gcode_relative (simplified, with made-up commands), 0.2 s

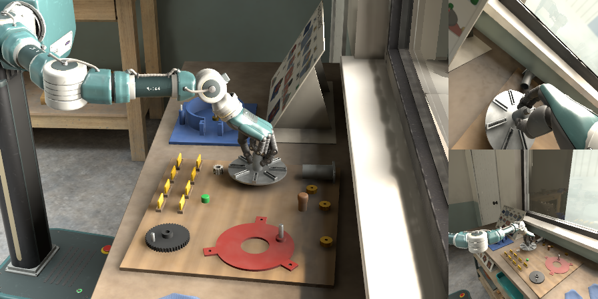R 735 -233 61, 1 0 -100, 99 16 1, 15, tips 15 32 124, 24 62 125, 6 62 125, -10 42 57, -21 41 51. Base. Camera 1097 -1705 906, -25 84 -47, 96 27 -3

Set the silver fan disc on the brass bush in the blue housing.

G91 G1 X-23.5 Y34.5 Z13.4 A0.0 B0.0 C0.5 S0.5
M100 (thumb) -0.1 5.7 -2.9
M100 (index) 0.0 -3.0 -2.0
M100 (middle) 0.1 -1.0 -0.9
